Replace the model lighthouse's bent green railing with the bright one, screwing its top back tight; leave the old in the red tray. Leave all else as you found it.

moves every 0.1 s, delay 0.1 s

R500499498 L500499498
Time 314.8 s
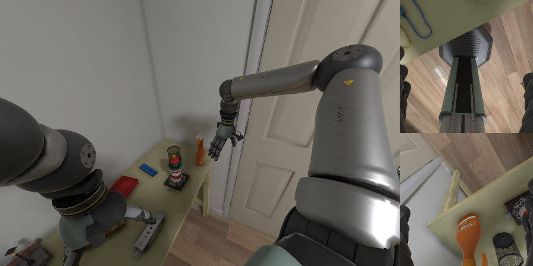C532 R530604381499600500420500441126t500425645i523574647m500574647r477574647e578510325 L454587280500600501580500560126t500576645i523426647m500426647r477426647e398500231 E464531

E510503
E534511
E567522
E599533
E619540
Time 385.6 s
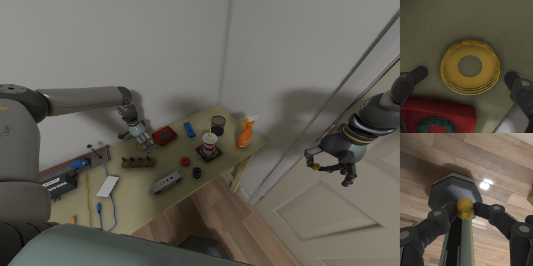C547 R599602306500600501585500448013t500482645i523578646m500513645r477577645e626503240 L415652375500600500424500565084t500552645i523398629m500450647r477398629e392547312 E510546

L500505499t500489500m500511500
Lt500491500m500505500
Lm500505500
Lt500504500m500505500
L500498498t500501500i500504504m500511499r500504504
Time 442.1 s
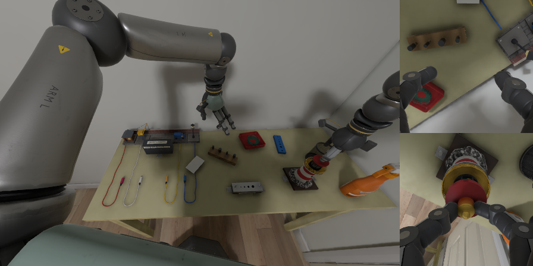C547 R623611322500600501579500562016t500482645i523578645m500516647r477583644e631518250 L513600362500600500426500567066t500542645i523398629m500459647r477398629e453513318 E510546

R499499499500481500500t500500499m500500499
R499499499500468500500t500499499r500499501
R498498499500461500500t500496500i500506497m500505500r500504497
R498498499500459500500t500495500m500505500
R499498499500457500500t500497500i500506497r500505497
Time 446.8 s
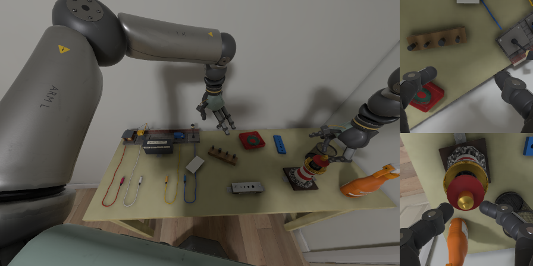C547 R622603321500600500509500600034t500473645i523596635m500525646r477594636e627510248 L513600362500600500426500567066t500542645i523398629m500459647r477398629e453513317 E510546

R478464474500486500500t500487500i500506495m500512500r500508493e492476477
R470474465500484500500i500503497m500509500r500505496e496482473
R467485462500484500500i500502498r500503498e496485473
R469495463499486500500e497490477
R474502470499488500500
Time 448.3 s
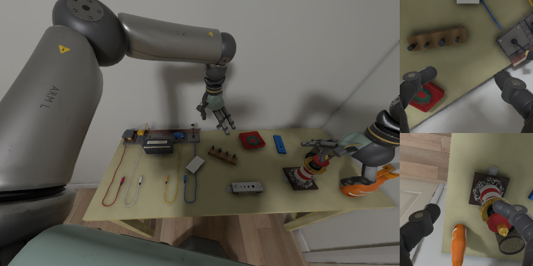C547 R603595299500600501473499596059t500461645i523602629m500538646r477602629e627502230 L513599362501600500426500567066t500542645i523398629m500459647r477398629e453513318 E510546

hold
hold
hold
hold
hold
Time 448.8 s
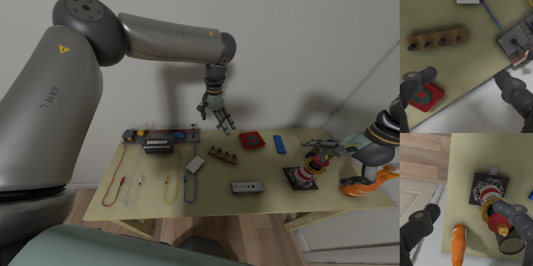C547 R603595299500600501473499596059t500461645i523602629m500538646r477602629e627502230 L513599362500600500426500567066t500542645i523398629m500459647r477398629e453513318 E510546

done
